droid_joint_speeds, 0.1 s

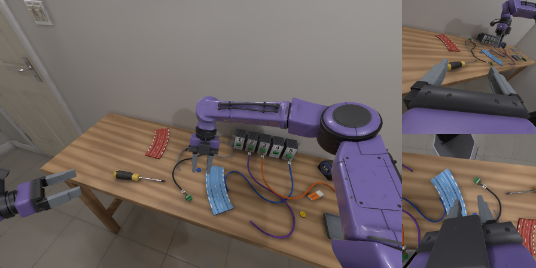R joints 110 33 62 86 -21 -96 -91, 495 -124 914, -31 20 -93, 32 94 10, 40. L joints 137 65 9 98 46 -62 81, 529 280 941, 38 -90 -22, -89 -42 19, 94. Torso joints 694. Base. Camera 131 -22 1417, 72 -20 -67, -27 -96 0

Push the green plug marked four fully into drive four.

[-0.10, -0.37, 0.02, -0.34, 0.31, -0.55, -0.31, 0.58, 0.01, 0.00, 0.00, 0.00, 0.00, 0.00, 0.00, 0.00, 0.000, 0.000, 0.000, 0.00]
